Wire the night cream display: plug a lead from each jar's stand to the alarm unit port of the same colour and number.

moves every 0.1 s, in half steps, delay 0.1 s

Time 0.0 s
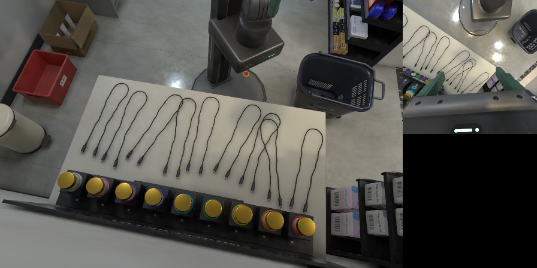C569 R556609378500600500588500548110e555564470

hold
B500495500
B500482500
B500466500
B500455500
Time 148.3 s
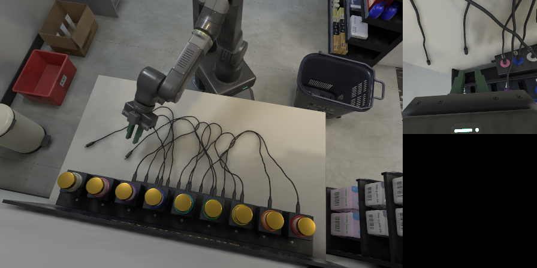C569 R438699317460570441582499443021e520621415

R482518488500504500500
hold
hold
R502498502
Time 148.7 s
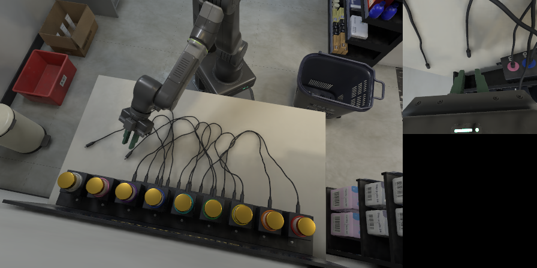C569 R434703314459570442581499441021e516623410

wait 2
R495516493
R490536485
R485554480
R486560482500498502500
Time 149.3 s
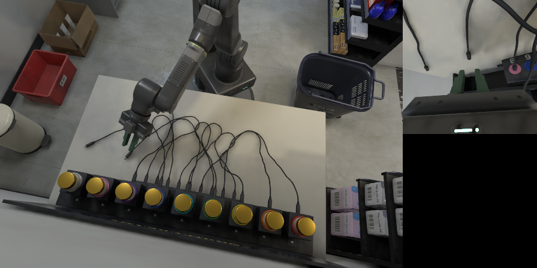C569 R433707313459570442581499441021e514625407

R490552487
R497534494500500500500
R502514500
hold
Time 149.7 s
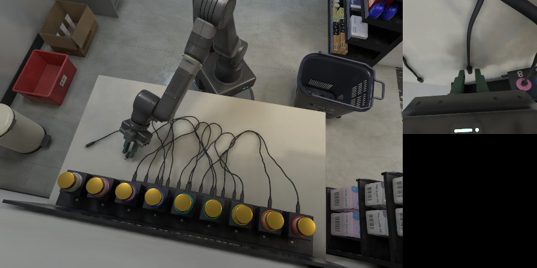C569 R431718309459570442581500442021e510629400

hold
R502498502500500500479
hold
hold
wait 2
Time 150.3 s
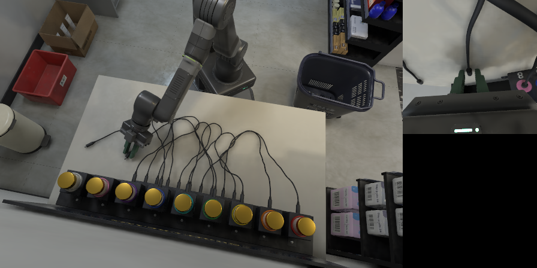C569 R431719309459571442581500442016e510629400

hold
R500496502
R500482502500498500500
R500464500500494500500
R500440496500484500500
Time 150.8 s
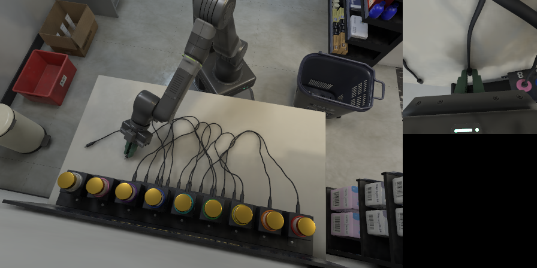C569 R431717310459571442582500442010e510628401

R501424488500476500500
R499412478500470500500
R498410470500466500500
R496412466500466500500
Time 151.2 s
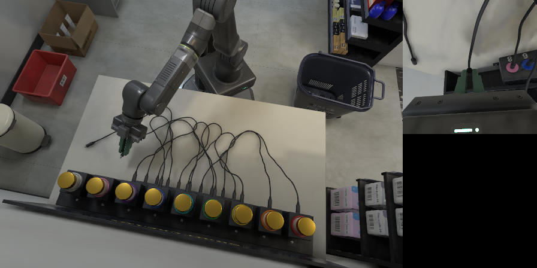C569 R430702307469571437590500456010e510626405

R495418462500468500500
R495436456500474500500
R495458454500480500500
R495478462498488500500
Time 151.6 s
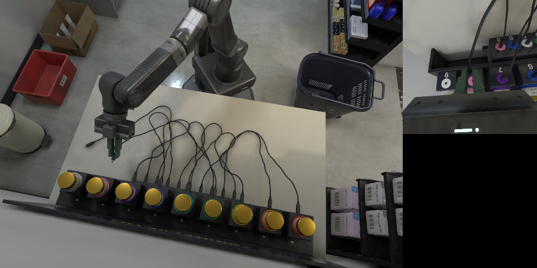C569 R429685298484571431597500478010e506629402

R497490474
R499496488
hold
hold
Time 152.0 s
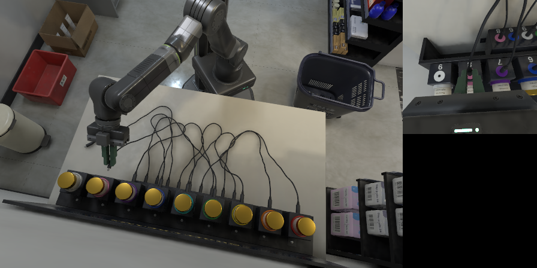C569 R428683292488571430599500483010e503632398

hold
hold
R499506492
R496514482
R498512480
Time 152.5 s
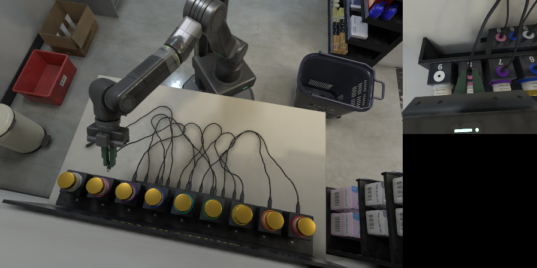C569 R428684291488571430598500483010e502632397

R498504484500498502500
R498496484
R498498482500500500500
R500502480
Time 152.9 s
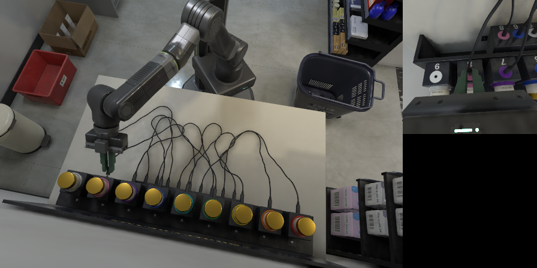C569 R427685287488571430599500484010e501635394

R501504476
R503506473
R503506477
R501502488
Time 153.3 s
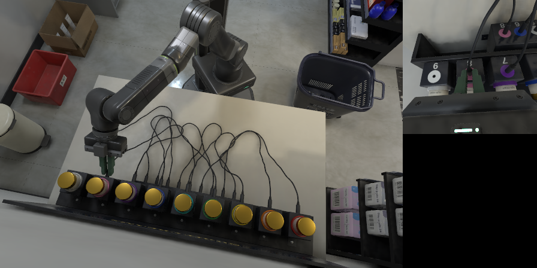C569 R427685285488572432599500483010e500637391

R500498498
R500498500
hold
hold
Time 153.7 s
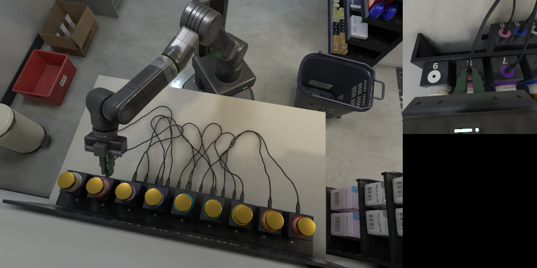C569 R427685285488571431599500483010e500636391

R502498502500500500500
hold
hold
hold
R502498502500500500511
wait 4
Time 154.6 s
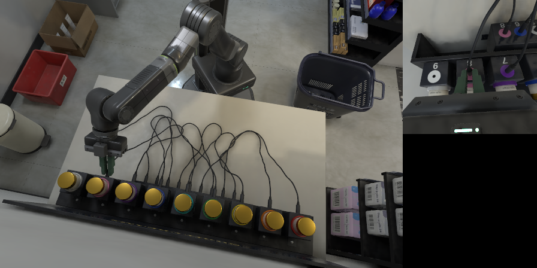C569 R427685285488571431599500483010e500636392

hold
hold
R501486508498502500500
R504472518498504500500
R507454537498510500500
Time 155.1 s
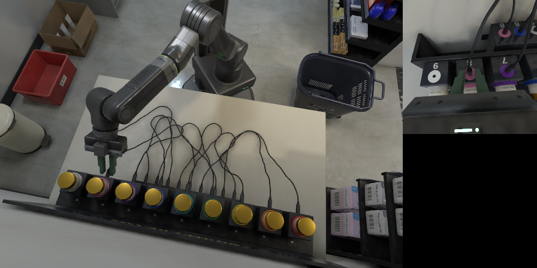C569 R427684286488571431598500483021e500636392

R509442555498514500500
R504458568498522500500
R499488573500530500500
R494516567500534500500
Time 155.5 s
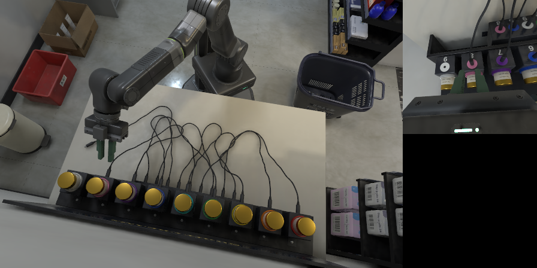C569 R428675296480570431596500472021e507629401

R491532563500534500500
R489542562500534500500
R489542562500536500500
R489542560500536500500
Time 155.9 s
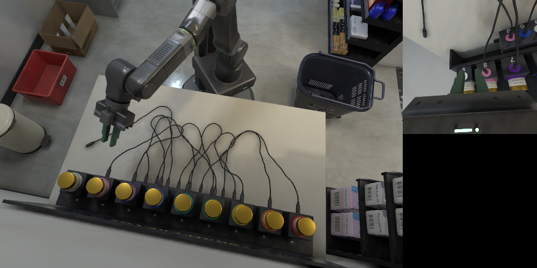C569 R425681310464570438586499449021e513624410

R485544560500534500500
R468546552500534500500
R448550540502532500500
R430550520502526500500
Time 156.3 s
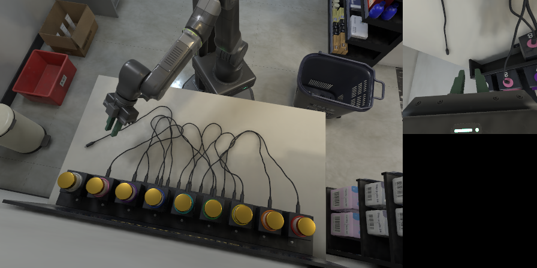C569 R421690323449570450570499428021e515623413

R418540502500520500500
R421532493500514500500
R433528492500512500500
R451518494
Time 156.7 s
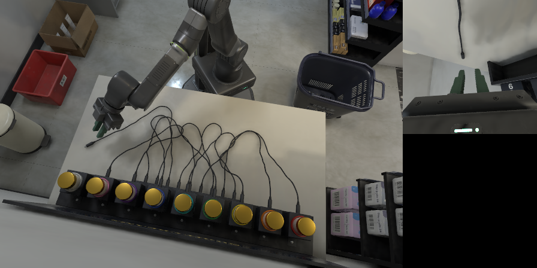C569 R404700324443571459558499418021e505628404

R469510496498504502500
R486504500
R496500500500502500500
R500498502
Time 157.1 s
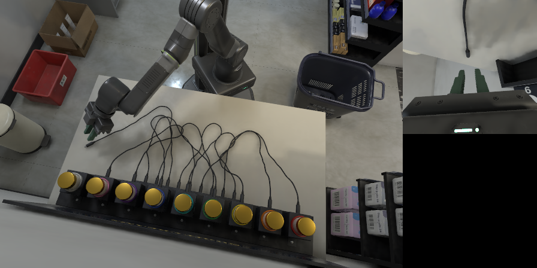C569 R396703323441570461554499416021e499632400

hold
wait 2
R502498500
R504498500
hold
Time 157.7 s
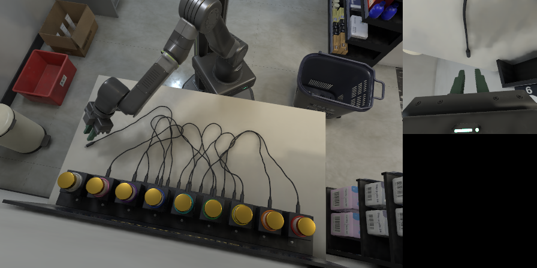C569 R396703323441570461554499416021e499632400

hold
hold
R494516497
R483536492
R476556489502502500500
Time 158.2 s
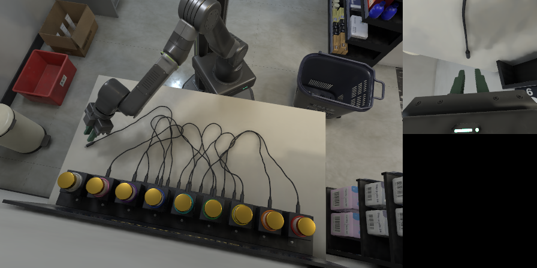C569 R395706322441570461554499416021e499633399

R478560488
R487550491
R496534497
R500514500
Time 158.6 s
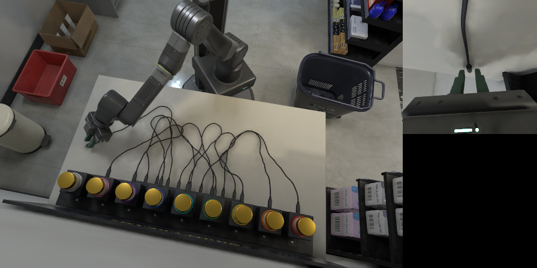C569 R391717320440571462553500415021e493638394

R502504502
hold
R502498502500500500479
hold
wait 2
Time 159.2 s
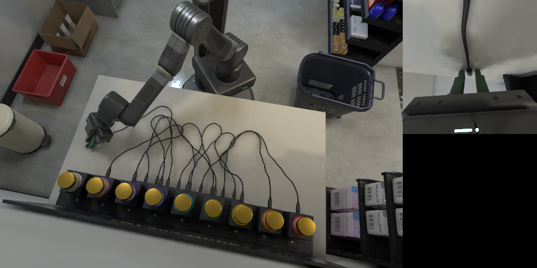C569 R391719320440571462553500415021e492639393

hold
hold
R502490500500498502500
R502472500500494502500
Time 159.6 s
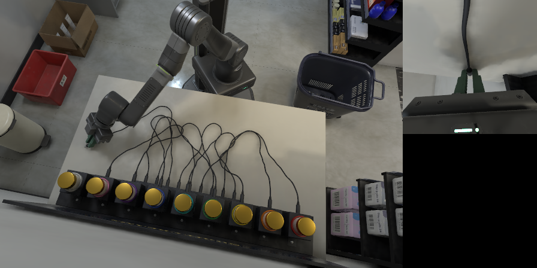C569 R391719320440571462553500415010e492639393

R504454498500484500500
R507444495500474498500
R515442488500468500500
R523444477500466500500
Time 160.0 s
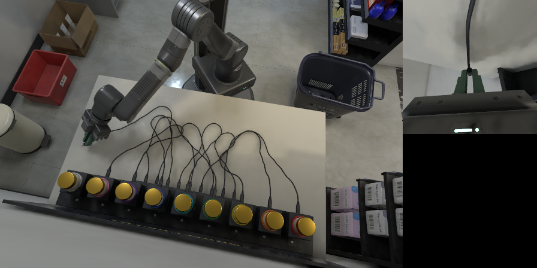C569 R392710319445571456562500422010e494636396

R529446470500464500500
R532448468500464500500
R533450470500464500500
R533450470500464500500
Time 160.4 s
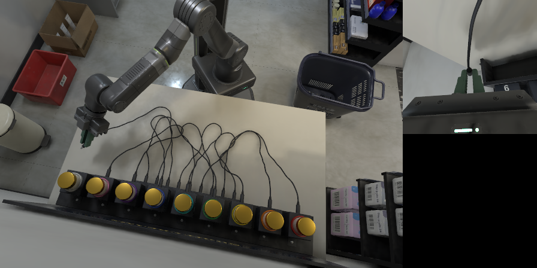C569 R397699313458571443580500441010e495634399

R533450470500464500500
R532452468500464500500
R527456460500464500500
R520462451500468500500
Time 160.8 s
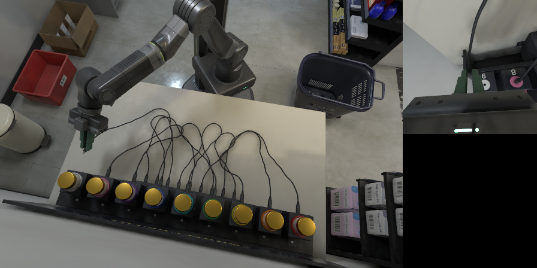C569 R404689306474571434593501464010e495634400

R513472454500476500500
R506486463500486500500
R501494478498492500500
hold
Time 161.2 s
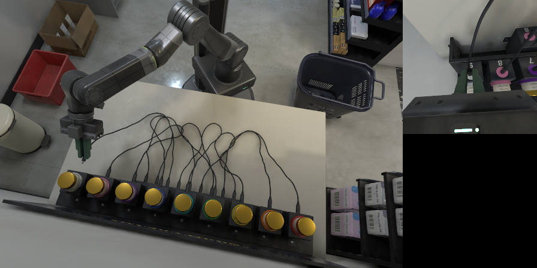C569 R407683297487571431598501482010e490640394

hold
hold
hold
R499508492
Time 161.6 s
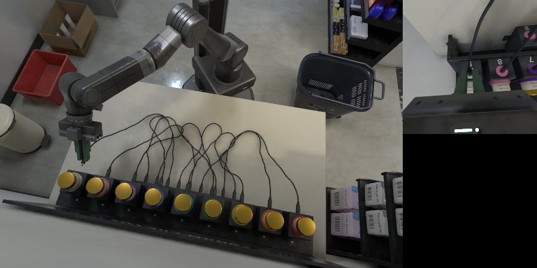C569 R407683296488570430599500483010e489641393

R496514484502502498500
R496512480
R498502484500500500500
R500498484
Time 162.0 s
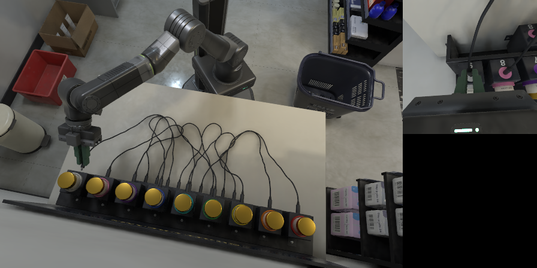C569 R406685292488571431598500482010e488643391

R500498482
R499500478
R501504474
R502506469
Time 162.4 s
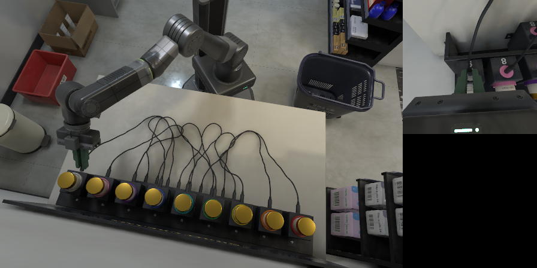C569 R406685290488572432599500483011e486646388

R503506471
R501502488
R500498500
R500496504
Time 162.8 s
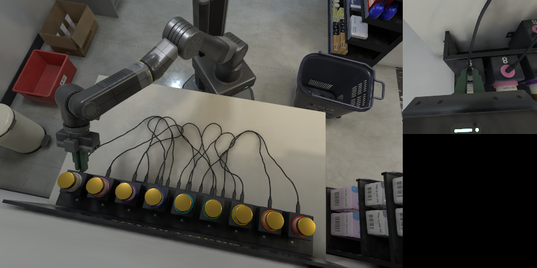C569 R406685288488572432598500483011e486647386

hold
hold
R502496500498500500510
hold
hold
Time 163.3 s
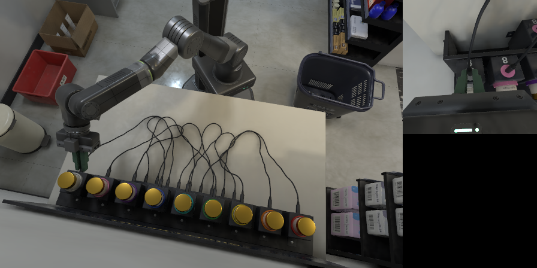C569 R406685288488571431598500483011e486646387

hold
R501494506
R504482516
R508464529
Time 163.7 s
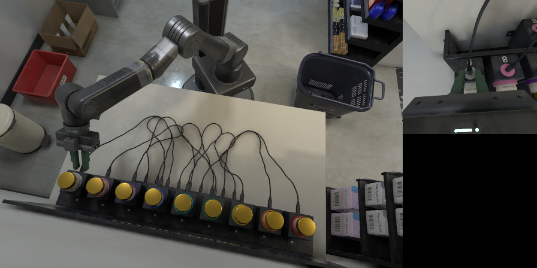C569 R405684289488571431598500483021e486646387

R510446547498500502500
R511434561
R515430571498500500500
R515436573
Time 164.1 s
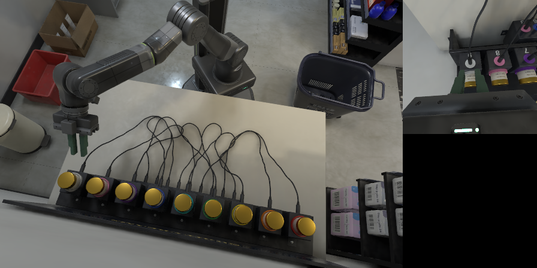C569 R407672299487570430598500483021e490639395

R514444567
R513456555
R509470539
R507482523
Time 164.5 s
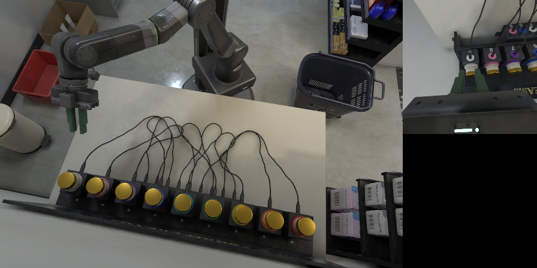C569 R410662313487570430598500482021e495632404

R503490510
hold
hold
hold
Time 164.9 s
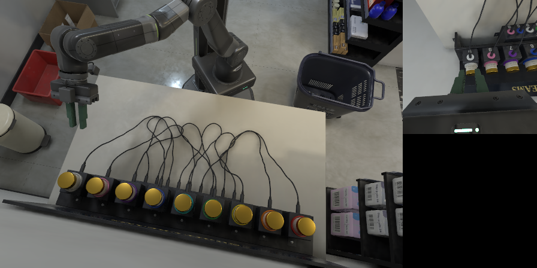C569 R410660315488570430598500483021e496631406

hold
hold
hold
hold
